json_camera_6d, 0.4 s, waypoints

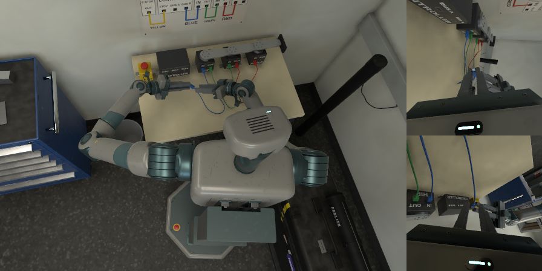R -18 -239 1424, -81 -11 57, -53 54 -65, 28. L -80 -256 1442, 87 -14 47, 30 -60 -74, 12. Base. Camera 1395, 8 -35 -93
{"right": {"position": [-0.018, -0.239, 1.424], "rotation": [0.238, 0.832, 0.501, -0.530, 0.544, -0.651], "gripper": 0.028}, "left": {"position": [-0.080, -0.256, 1.442], "rotation": [-0.385, -0.789, 0.479, 0.304, -0.598, -0.741], "gripper": 0.012}, "base": [0.000, 0.000, 0.000]}

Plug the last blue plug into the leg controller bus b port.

{"right": {"position": [-0.048, -0.243, 1.447], "rotation": [0.242, 0.823, 0.514, -0.512, 0.558, -0.653], "gripper": 0.028}, "left": {"position": [-0.080, -0.256, 1.442], "rotation": [-0.384, -0.790, 0.479, 0.303, -0.598, -0.742], "gripper": 0.000}, "base": [0.000, 0.000, 0.000]}
